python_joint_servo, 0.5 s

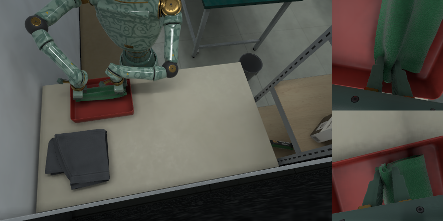R joints 106 23 -119 87 -125 92 -73, 559 -195 67, 12 -32 -94, -93 -36 0, 16. L joints 69 15 -70 96 107 -129 48, 466 37 63, 0 1 -100, -94 -34 0, 14. Torso joints 274. Base. Camera 965 349 1136, -38 -2 -93, -20 98 6
right.servo_j([1.850, 0.404, -2.082, 1.513, -2.182, 1.602, -1.268])
right.gripper.move(0.016)
left.servo_j([1.210, 0.268, -1.222, 1.674, 1.869, -2.251, 0.845])
left.gripper.move(0.014)
torso.move(0.274)
base.move(0.000, 0.000, 0.000)

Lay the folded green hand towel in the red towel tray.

right.servo_j([1.831, 0.375, -2.079, 1.457, -2.176, 1.595, -1.282])
right.gripper.move(0.011)
left.servo_j([1.201, 0.271, -1.207, 1.644, 1.849, -2.243, 0.798])
left.gripper.move(0.010)
